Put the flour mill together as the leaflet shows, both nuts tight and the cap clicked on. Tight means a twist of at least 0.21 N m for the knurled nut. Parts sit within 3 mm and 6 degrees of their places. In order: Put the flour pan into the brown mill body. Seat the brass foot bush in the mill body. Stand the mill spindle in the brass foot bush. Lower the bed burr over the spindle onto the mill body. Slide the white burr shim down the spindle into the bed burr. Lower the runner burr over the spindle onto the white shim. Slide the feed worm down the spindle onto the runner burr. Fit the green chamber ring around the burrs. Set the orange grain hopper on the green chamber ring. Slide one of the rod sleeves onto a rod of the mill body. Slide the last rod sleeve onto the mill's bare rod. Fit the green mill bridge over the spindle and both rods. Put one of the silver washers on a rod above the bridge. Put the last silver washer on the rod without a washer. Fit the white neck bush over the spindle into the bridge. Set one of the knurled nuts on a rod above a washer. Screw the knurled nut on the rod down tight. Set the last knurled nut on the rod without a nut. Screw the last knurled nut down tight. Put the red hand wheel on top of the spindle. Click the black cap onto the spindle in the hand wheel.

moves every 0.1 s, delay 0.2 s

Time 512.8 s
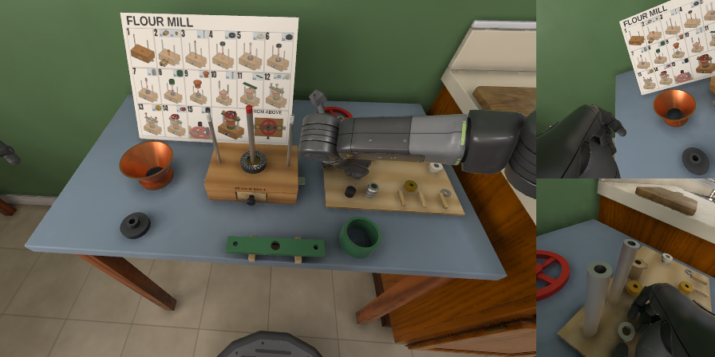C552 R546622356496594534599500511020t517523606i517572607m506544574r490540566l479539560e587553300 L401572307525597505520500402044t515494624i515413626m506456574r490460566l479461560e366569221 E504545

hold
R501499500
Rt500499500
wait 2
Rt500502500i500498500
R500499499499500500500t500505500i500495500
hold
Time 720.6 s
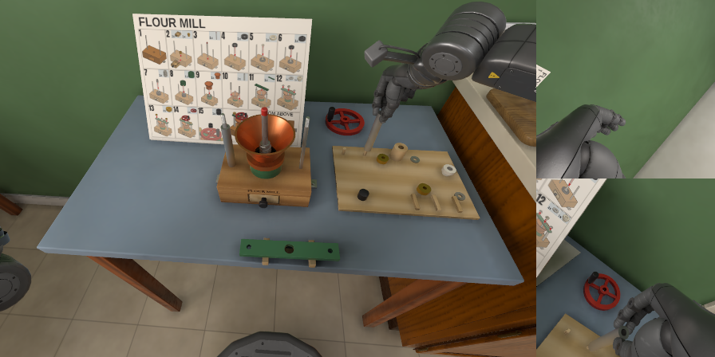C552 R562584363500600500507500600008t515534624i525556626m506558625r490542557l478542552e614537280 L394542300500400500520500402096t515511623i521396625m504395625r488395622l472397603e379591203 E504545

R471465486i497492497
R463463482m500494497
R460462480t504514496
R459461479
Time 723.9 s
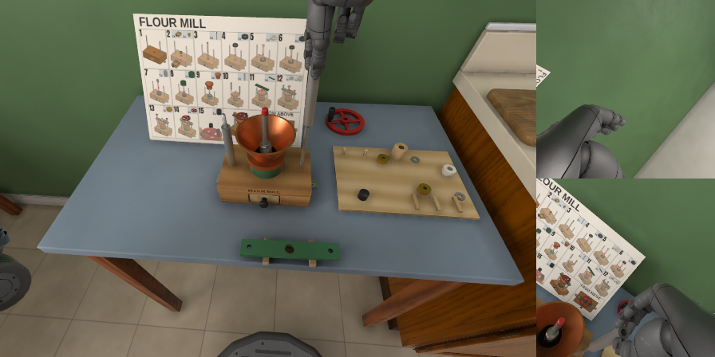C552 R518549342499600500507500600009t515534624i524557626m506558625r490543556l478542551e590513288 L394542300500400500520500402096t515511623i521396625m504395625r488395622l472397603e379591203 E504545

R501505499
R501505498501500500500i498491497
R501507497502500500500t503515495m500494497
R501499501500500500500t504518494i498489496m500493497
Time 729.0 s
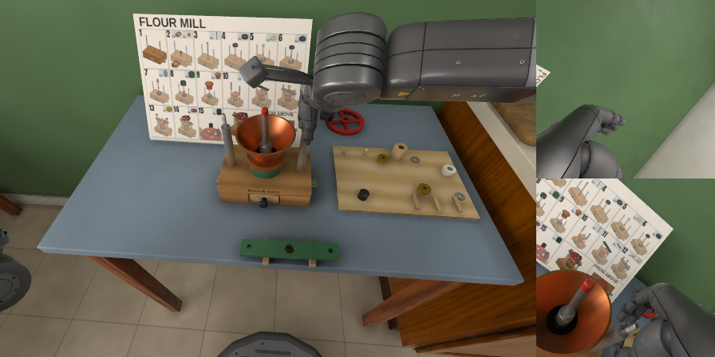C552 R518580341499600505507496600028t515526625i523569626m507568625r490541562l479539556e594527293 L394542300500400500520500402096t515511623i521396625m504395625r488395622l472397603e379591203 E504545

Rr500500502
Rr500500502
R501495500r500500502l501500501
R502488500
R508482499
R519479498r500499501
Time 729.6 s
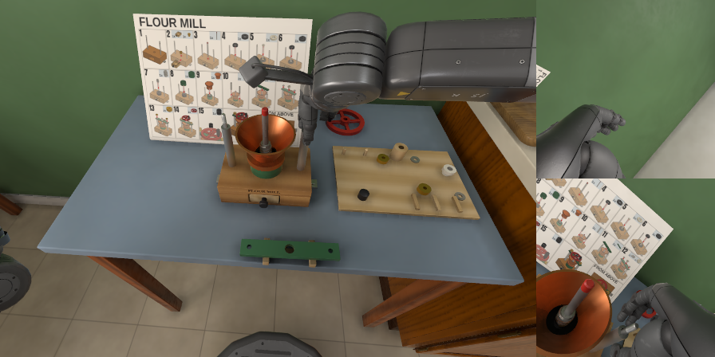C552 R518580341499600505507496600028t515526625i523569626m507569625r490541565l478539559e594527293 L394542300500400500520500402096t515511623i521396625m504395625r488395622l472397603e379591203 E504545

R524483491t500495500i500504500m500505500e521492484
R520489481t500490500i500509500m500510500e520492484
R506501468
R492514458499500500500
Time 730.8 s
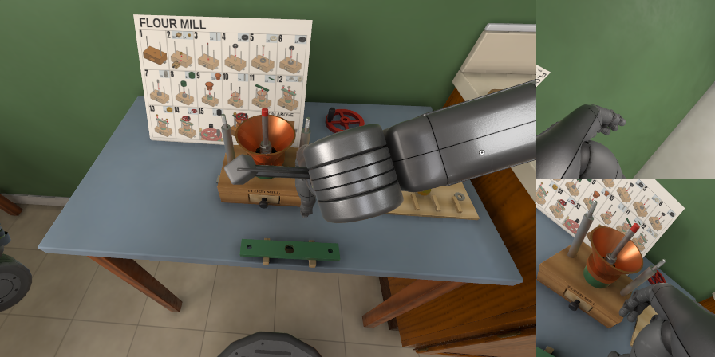C552 R514594308499600502506498600047t515516625i523578626m507578625r490540566l479539559e586529297 L394542300500400500520500402096t515511623i521396625m504395625r488395622l472397603e379591204 E504545

R494530483
R498523492499500500500
R500514498
hold
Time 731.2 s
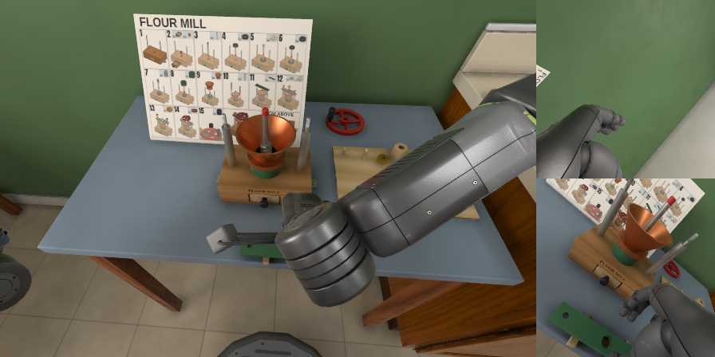C552 R510607298500600501505499600047t515516625i523578626m507578625r490540566l479539559e578536302 L394542300500400500520500402096t515511623i521396625m504395625r488395622l472397603e379591203 E504545

R501502500
hold
hold
hold
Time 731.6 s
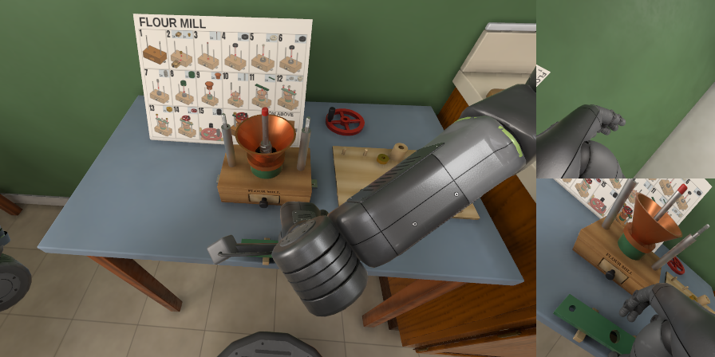C552 R510610298500600500506500600047t515516625i523578626m507578625r490540566l479539559e577537302 L394542300500400500520500402096t515511623i521396625m504395625r488395622l472397603e379591203 E504545

hold
hold
R500500501
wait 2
R501499500
hold
R501500500t500501500i500499500m500498500
R502505500
R502511500
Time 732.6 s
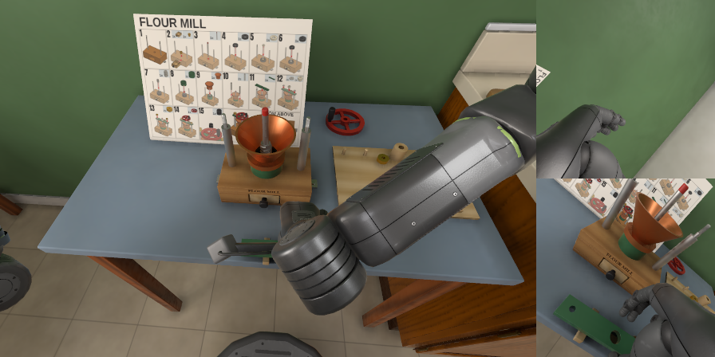C552 R510610298500600500506500600047t515516625i523578626m507578625r490540566l479539559e577537302 L394542300500400500520500402096t515511623i521396625m504395625r488395622l472397603e379591203 E504545

R502514500
R502513500
R502508500
R501503500
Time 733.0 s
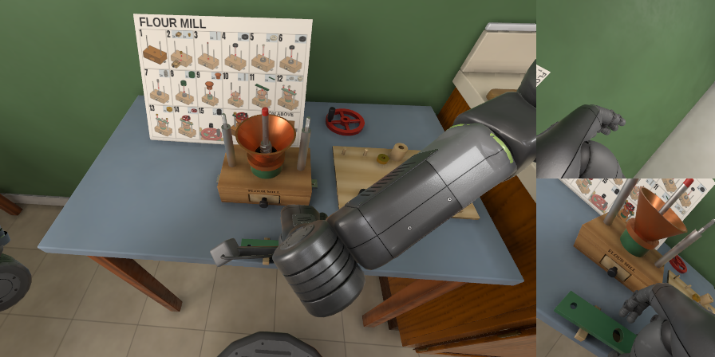C552 R510614298500600500506500600045t515517625i523577626m507577625r490540566l479539559e577540303 L394542300500400500520500402096t515511623i521396625m504395625r488395622l472397603e379591203 E504545

hold
Rt500503500i500496500m500497500
Rt500505500i500493500m500495500
Rt500505500i500493500m500495500
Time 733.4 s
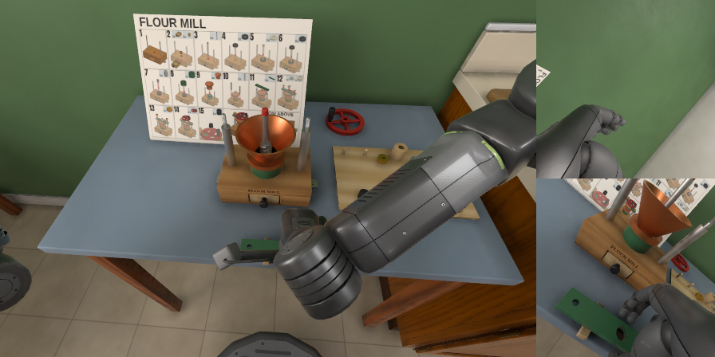C552 R510615298500600500506500600044t515517625i523576626m507576625r490540566l479539559e577541303 L394542300500400500520500402096t515511623i521396625m504395625r488395622l472397603e379591204 E504545

Rt500505500i500493500m500495500
Rt500504500i500493500m500495500
Rt500505500i500498499m500495500
Rt500500499m500495500
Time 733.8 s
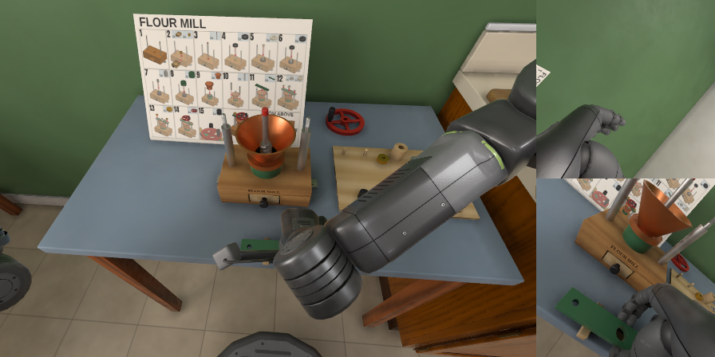C552 R510615298500600500506500600032t515523625i523568626m507570625r490540566l479539559e577541303 L394542300500400500520500402096t515511623i521396625m504395625r488395622l472397603e379591203 E504545

Rt500505499i500494499m500498499
Rt501514497i499489498m499494498r500501498l500500499
Rt502524494i499487497m499491496r500500497l500500497
Rt503526492i498486496m499490496r500500497
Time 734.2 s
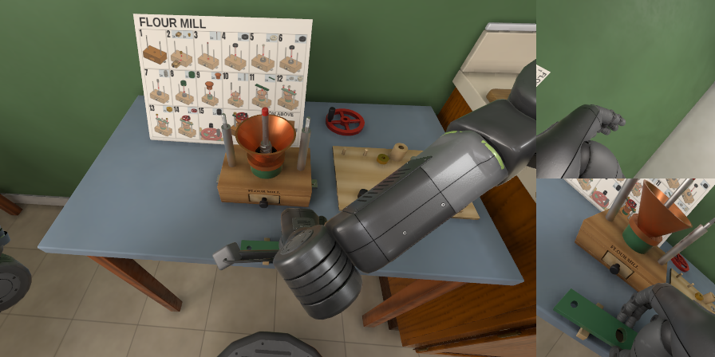C552 R510615298500600500506500600029t515523624i524566626m507567625r490540566l479539559e577541303 L394542300500400500520500402096t515511623i521396625m504395625r488395622l472397603e379591203 E504545

Rt503526492m500489496r500500497l501500497
Ri498485496r500500497
Rr500500497l501501498
Rr500500497l500500498
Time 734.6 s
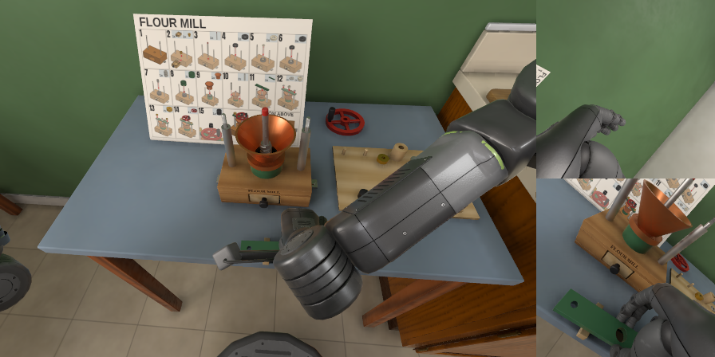C552 R510615298500600500506500600026t515524624i524565626m507566625r490540561l479539555e577541303 L394542300500400500520500402096t515511623i521396625m504395625r488395622l472397603e379591204 E504545

hold
R501496500r500501497l500500498
R501490500
R501481500
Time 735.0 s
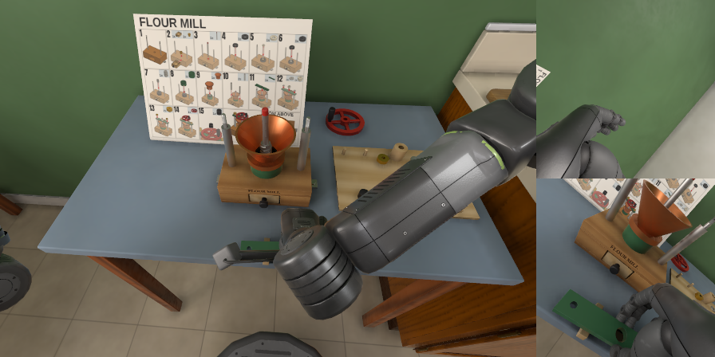C552 R510615298500600500506500600026t515524624i524565626m507566625r490540558l479540553e577541303 L394542300500400500520500402096t515511623i521396625m504395625r488395622l472397603e379591203 E504545

R500473500r499501499l500501499
R500468502
R499467505
R497466510r500502499l500501499
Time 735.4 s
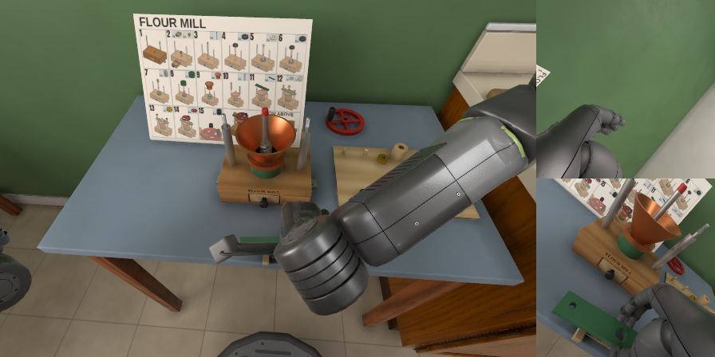C552 R510607298500600500506500600026t515524624i524565626m507566625r490541557l478541551e578535302 L394542300500400500520500402096t515511623i521396625m504395625r488395622l472397603e379591203 E504545

R494465516
R491464521
R490463524
R490464524
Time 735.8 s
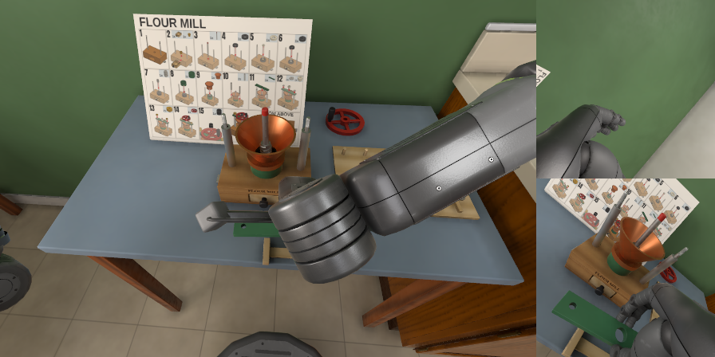C552 R508594303500600500506500600026t515524624i524565626m507566625r490543556l478542551e581527299 L394542300500400500520500402096t515511623i521396625m504395625r488395622l472397603e379591203 E504545

R491463525
R491464525
R491465526501501500500
R492467528
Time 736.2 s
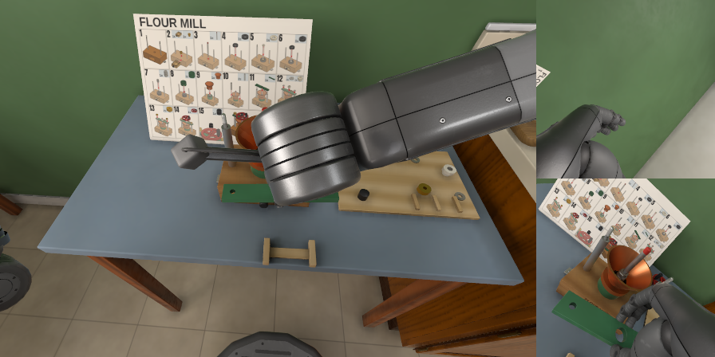C552 R504581312500600500506500600026t515524624i524565626m507566625r490543556l478542551e581521297 L394542300500400500520500402096t515511623i521396625m504395625r488395622l472397603e379591203 E504545

R493469531
R495472533
R495475535
R496478537
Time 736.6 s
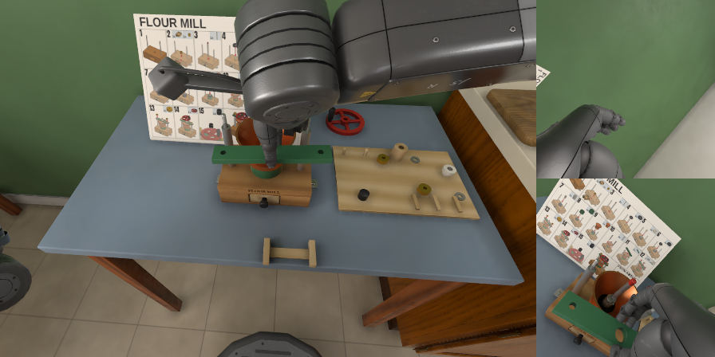C552 R501569324500600500507500600026t515524624i524565626m507566625r490543556l478542551e579518296 L394542300500400500520500402096t515511623i521396625m504395625r488395622l472397603e379591203 E504545

R497480539
R498483537500501500500
R499488531
R499496522
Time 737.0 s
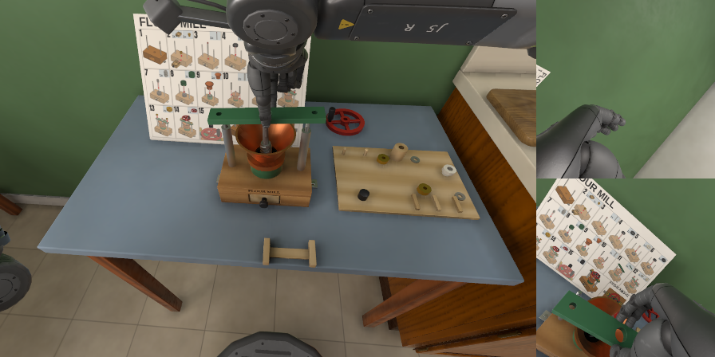C552 R499563336500600500506500600026t515524624i524565626m507566625r490543556l478542551e577517296 L394542300500400500520500402096t515511623i521396625m504395625r488395622l472397603e379591203 E504545

R500504512
R501507503
R501505500
hold
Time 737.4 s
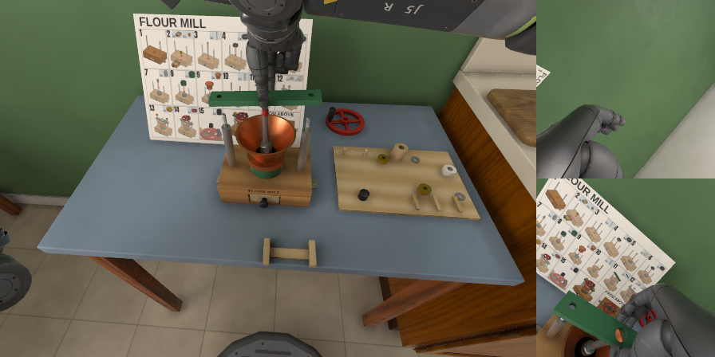C552 R499562344500600500507500600026t515524624i524565626m507566625r490543556l478542551e574518297 L394542300500400500520500402096t515511623i521396625m504395625r488395622l472397603e379591203 E504545

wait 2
R501498499t504526492i497485495
hold
R501498498
R501498498
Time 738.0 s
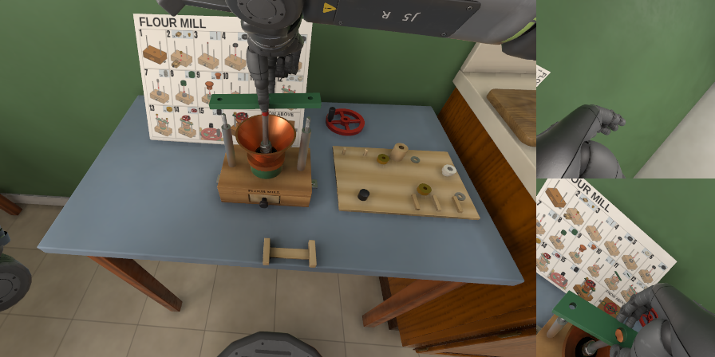C552 R498563344500600500507500600026t515524624i524565626m507566625r490543556l478542551e574519297 L394542300500400500520500402096t515511623i521396625m504395625r488395622l472397603e379591203 E504545

hold
hold
hold
R502500499501500501500
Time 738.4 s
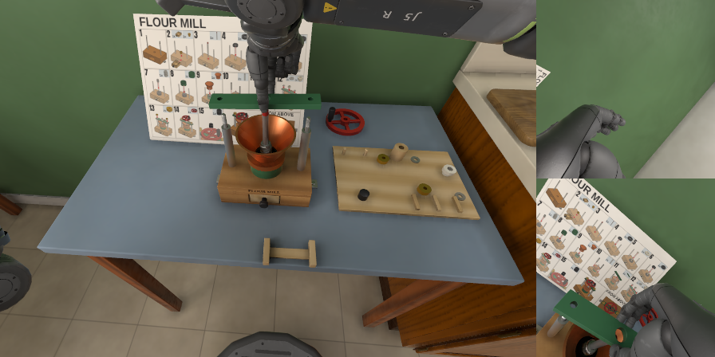C552 R498563343500600500507500600026t515524624i523565626m507566625r490543556l478542551e574519297 L394542300500400500520500402096t515511623i521396625m504395625r488395622l472397603e379591203 E504545

R502502499502501502500
R503504498503501503500
R502504498
R502504499502500501500
R501504500
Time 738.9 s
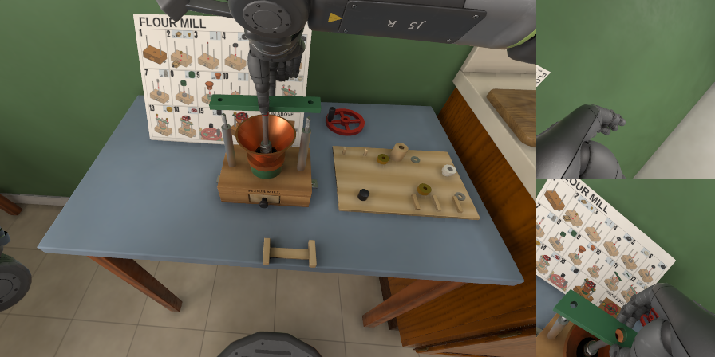C552 R499564343497600503508497600026t515524624i523565626m507566625r490543556l478542551e576520297 L394542300500400500520500402096t515511623i521396625m504395625r488395622l472397603e379591203 E504545

R501505500
R501505500
R501505499
R501505499
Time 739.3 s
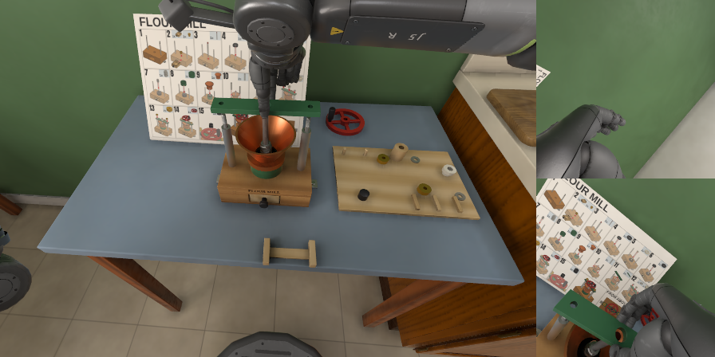C552 R499566343497600504508496600026t515524624i523565626m507566625r490543556l478542551e576520298 L394542300500400500520500402096t515511623i521396625m504395625r488395622l472397603e379591203 E504545

R501505499
R501505500
R501504500499500501500
R501504500498500501500
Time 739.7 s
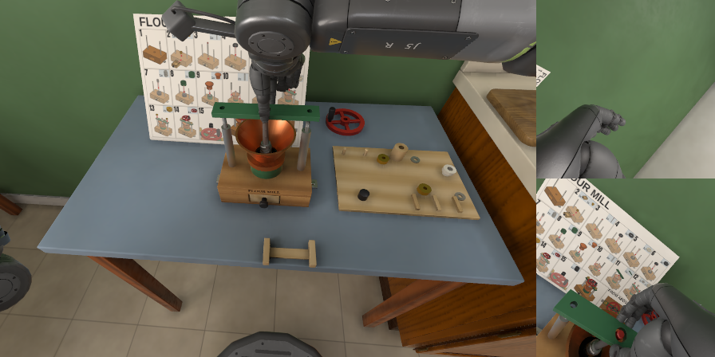C552 R499569343497600504508496600026t515524624i523565626m507566625r490543556l478542551e576522298 L394542300500400500520500402096t515511623i521396625m504395625r488395622l472397603e379591203 E504545

R501504500497500500500
R501505501497500500500
R501505501497500500500
R501505501497500501500
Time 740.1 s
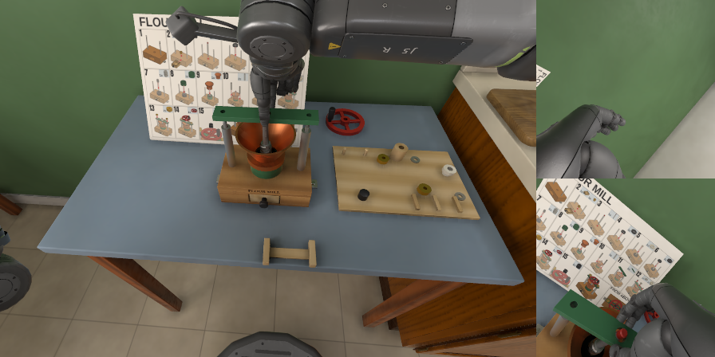C552 R499571343497600501508499600026t515524624i523565626m507566625r490543556l478542551e576523298 L394542300500400500520500402096t515511623i521396625m504395625r488395622l472397603e379591203 E504545

R502505500
R502506500t502525492
R501506500
R501505499501500500500
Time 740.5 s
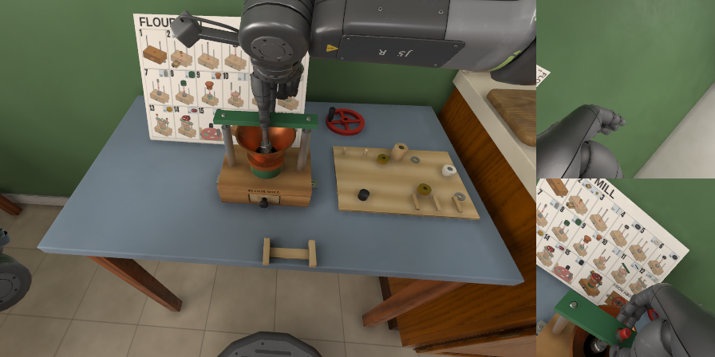C552 R499573344496600498508502600026t515524624i523565626m507566625r490543556l478542551e576525299 L394542300500400500520500402096t515511623i521396625m504395625r488395622l472397603e379591203 E504545

R501505499503500500500
R501505497505500500500
R501504497505500500500
hold
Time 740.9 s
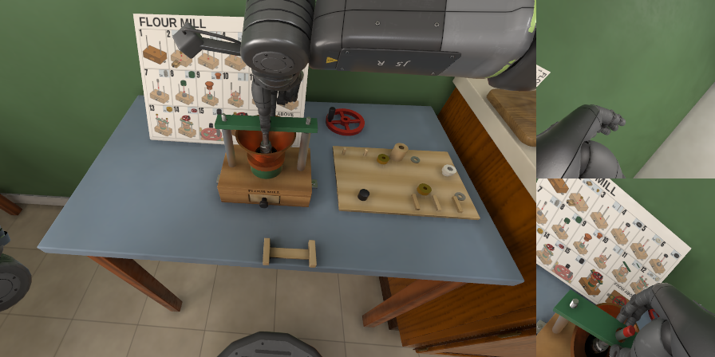C552 R499576343496600501508499600026t515524624i523565626m507566625r490543556l478542551e577525299 L394542300500400500520500402096t515511623i521396625m504395625r488395622l472397603e379591203 E504545

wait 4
R501499500
hold
hold
hold
Rt501513497i499492498m500495498
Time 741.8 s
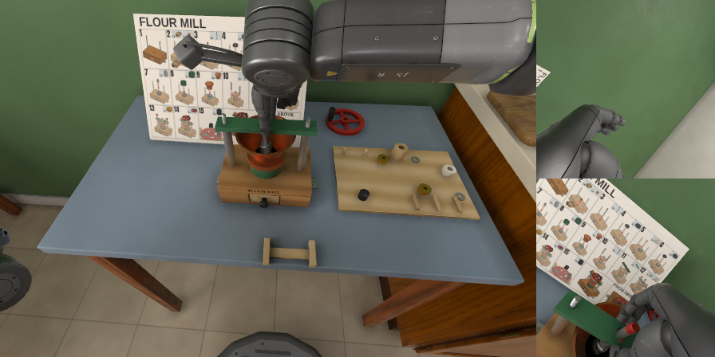C552 R499577343497600504508497600026t515524624i523565626m507566625r490543556l478542551e577526299 L394542300500400500520500402096t515511623i521396625m504395625r488395622l472397603e379591203 E504545

Rt499500500i500499500m500499500
Rt500499500i500501500m500501500
Rt500499500i500502500m500502500
Rt500499500i500502500m500502500
Rt500498500i500503500m500503500
R501500500t500493500i500510500m500508500r500498504l500499503
